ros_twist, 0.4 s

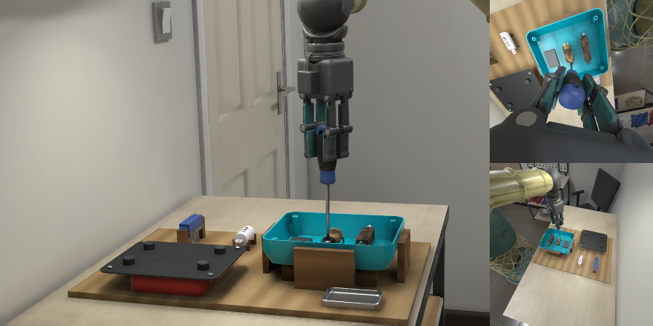R 598 72 1089, 1 0 -100, -81 59 -1, 31. Base. Camera 394 1362 1339, 25 -95 -20, -97 -25 -4

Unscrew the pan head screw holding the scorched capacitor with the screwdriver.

twist: {linear: {x: 0.000, y: 0.000, z: 0.000}, angular: {x: -0.02, y: -0.01, z: 2.14}}
gripper: {position: 0.000}
cmd_vel: {linear: {x: 0.000, y: 0.000}, angular: {z: 0.000}}
